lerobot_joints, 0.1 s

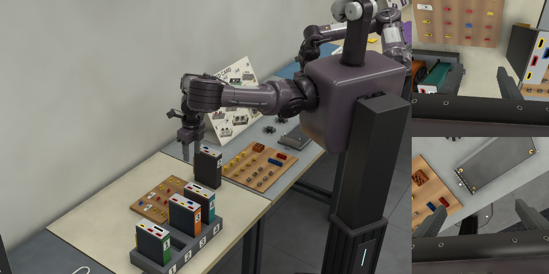R joints 112 36 -115 104 -74 14 156, 476 -158 238, 0 0 -100, 0 -100 0, 110. L joints 22 109 -37 122 -69 8 -38, 318 445 209, 0 0 -100, 48 -88 0, 54. Torso joints 846. Base. Camera -1051 1032 1221, 77 -36 -53, -42 -91 0
{"right_j1.pos": 111.6, "right_j2.pos": 36.0, "right_j3.pos": -115.2, "right_j4.pos": 103.8, "right_j5.pos": -74.2, "right_j6.pos": 13.9, "right_j7.pos": 155.9, "right_grip.pos": 100, "left_j1.pos": 21.8, "left_j2.pos": 108.9, "left_j3.pos": -36.8, "left_j4.pos": 121.9, "left_j5.pos": -68.9, "left_j6.pos": 7.7, "left_j7.pos": -37.7, "left_grip.pos": 49, "t1.pos": 845.9, "forward.pos": 0.0, "left.pos": 0.0, "turn_left.pos": 0.0}

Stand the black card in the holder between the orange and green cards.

{"right_j1.pos": 111.6, "right_j2.pos": 36.1, "right_j3.pos": -115.1, "right_j4.pos": 104.0, "right_j5.pos": -74.2, "right_j6.pos": 13.9, "right_j7.pos": 156.0, "right_grip.pos": 100, "left_j1.pos": 20.0, "left_j2.pos": 104.5, "left_j3.pos": -32.4, "left_j4.pos": 122.0, "left_j5.pos": -72.5, "left_j6.pos": 5.4, "left_j7.pos": -35.2, "left_grip.pos": 54, "t1.pos": 846.0, "forward.pos": -0.3, "left.pos": 0.0, "turn_left.pos": 0.0}
